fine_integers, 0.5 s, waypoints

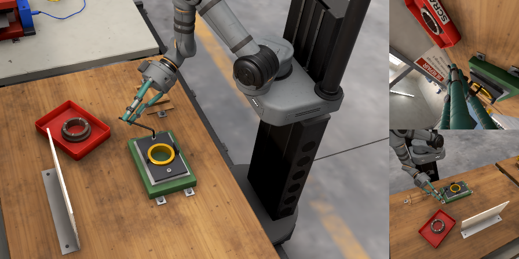R 542 -8 95, 78 43 -45, -33 -33 -88, 12. Base. Camera 820 1041 1209, -30 -61 -73, -92 38 6
54178,-797,9529,-18924,9647,-7299,1172,0,0,0

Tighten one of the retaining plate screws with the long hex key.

54271,-834,9570,-18911,9643,-7358,2670,11,8,2
